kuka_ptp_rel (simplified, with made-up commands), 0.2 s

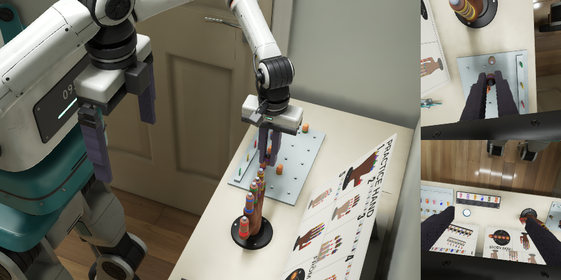R joints 142 30 -97 87 -44 111 -117, 360 -139 477, 0 0 -100, 0 100 0, 128. L joints 107 46 -118 98 -80 73 -42, 480 253 113, 0 0 -100, -100 -1 0, 15. Torso joints 372. Base. Camera 729 -650 1094, -29 65 -70, 92 40 -1

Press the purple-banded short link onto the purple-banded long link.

R: PTP_REL {A1 0.05, A2 -0.08, A3 0.02, A4 -0.04, A5 0.04, A6 0.02, A7 0.05}
L: PTP_REL {A1 3.88, A2 -3.73, A3 1.82, A4 -0.96, A5 4.22, A6 3.56, A7 2.02}
L: GRIP(0.0)
